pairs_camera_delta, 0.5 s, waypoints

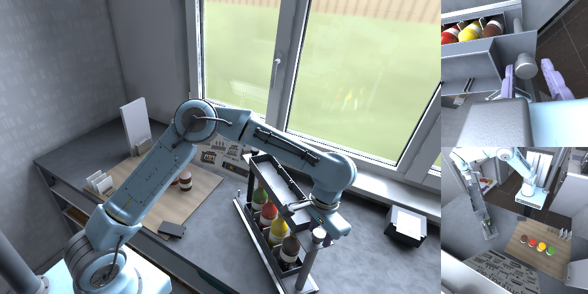R 248 216 689, -2 83 56, 40 52 -76, 41. Base. Camera 886, 1 -81 -58

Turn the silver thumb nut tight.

position x=-12 y=+9 z=-13 rotation rx=+0.9 ry=-54.0 rz=-38.8 | base forward=+0 left=+0 turn_left=+0.0
